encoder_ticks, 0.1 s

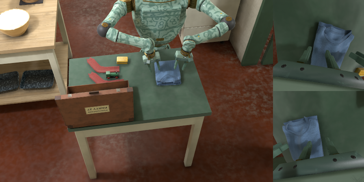R joints 103 35 -104 111 -119 73 58, 485 -79 65, 14 24 -96, 3 -97 -23, 46. L joints 98 37 -99 112 102 -77 97, 485 88 63, 12 -25 -96, -3 -97 25, 47. Torso joints 252. Base. Camera 1894 -287 1542, -64 4 -77, 8 100 -2
3224,2441,862,3315,694,2879,2705,46,3168,2470,924,3317,3206,1173,3151,47,252,0,0,2048

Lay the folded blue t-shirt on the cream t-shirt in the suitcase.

3233,2396,843,3300,671,2912,2732,46,3182,2431,901,3307,3204,1139,3199,47,252,0,0,2048
